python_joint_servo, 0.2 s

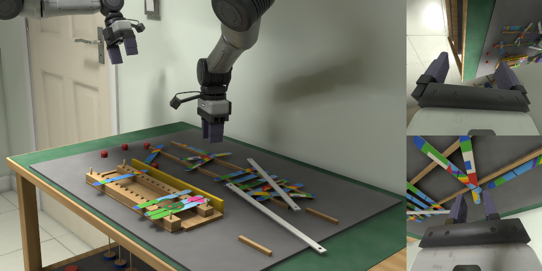R joints 42 23 -105 83 42 -58 -95, 334 -98 76, 0 0 -100, 6 100 0, 34. L joints -33 24 14 122 50 -85 15, 223 330 235, 10 -38 -92, 22 -89 40, 94. Torso joints 658. Base. Camera -268 -1322 492, 41 87 -29, 91 -42 1
right.servo_j([0.730, 0.404, -1.836, 1.451, 0.731, -1.010, -1.664])
right.gripper.move(0.034)
left.servo_j([-0.584, 0.419, 0.238, 2.137, 0.870, -1.475, 0.268])
left.gripper.move(0.094)
torso.move(0.658)
base.move(0.000, 0.000, 0.000)

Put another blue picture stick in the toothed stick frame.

right.servo_j([0.706, 0.404, -1.844, 1.463, 0.663, -1.010, -1.616])
right.gripper.move(0.025)
left.servo_j([-0.586, 0.419, 0.239, 2.137, 0.871, -1.475, 0.267])
